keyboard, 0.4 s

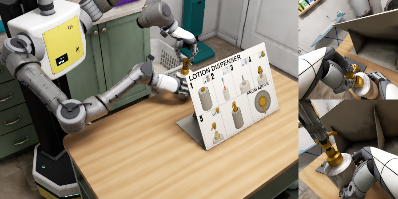R 135 836 1143, 57 53 63, 74 0 -67, 68, tips 12 9 134, 25 93 135, 6 94 136, -11 90 131. L 139 710 1146, 0 100 -1, -99 0 -11, 18, tips 16 -33 134, 26 -67 136, 6 -68 135, -11 -46 60. Base. Camera 906, -1 63 78, 100 2 0

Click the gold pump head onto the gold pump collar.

R> x15 L> d1 f8 x15
